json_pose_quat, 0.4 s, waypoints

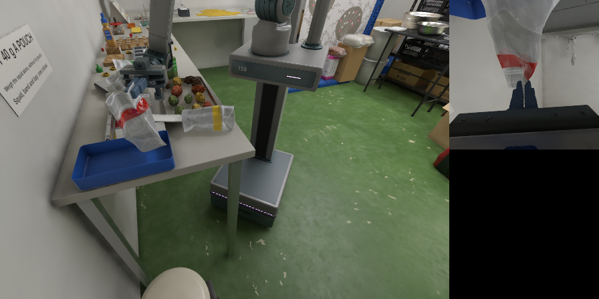R 614 -184 1013, 92 38 -2, -38 92 0, 2. Base. Camera 938 211 1236, -68 -31 -66, -42 91 0
{"arm": {"position": [0.614, -0.184, 1.013], "rotation": [0.686, -0.138, 0.701, 0.137], "gripper": 0.002}, "base": [0.000, 0.000, 0.000]}

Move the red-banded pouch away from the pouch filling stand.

{"arm": {"position": [0.625, -0.187, 1.009], "gripper": 0.004}, "base": [0.000, 0.000, 0.001]}
